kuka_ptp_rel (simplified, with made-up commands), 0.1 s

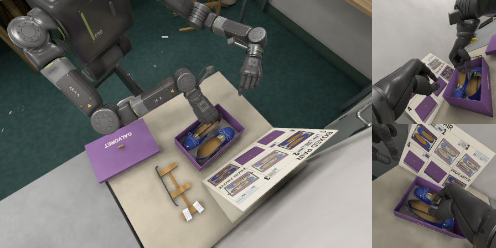R joints 53 8 -61 86 15 -86 79, 547 28 125, 7 20 -98, 96 -28 1, 3, tips 15 34 125, 16 59 126, 6 44 73, -10 41 65, -22 40 58. L joints 48 28 -24 62 104 -68 -70, 600 156 203, 22 -57 -79, -28 74 -61, 0, tips 15 -37 125, 16 -56 126, 6 -43 74, -10 -40 66, -21 -39 59. Torso joints 351. Base. Camera 688 -354 902, -24 35 -91, 81 59 1

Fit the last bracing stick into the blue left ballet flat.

R: PTP_REL {A1 0.03, A2 0.05, A3 0.06, A4 0.01, A5 0.05, A6 0.00, A7 -0.06}
R: GRIP(2.6)
R: SET_little({little_x 0.7, little_y -1.3, little_z 1.2})
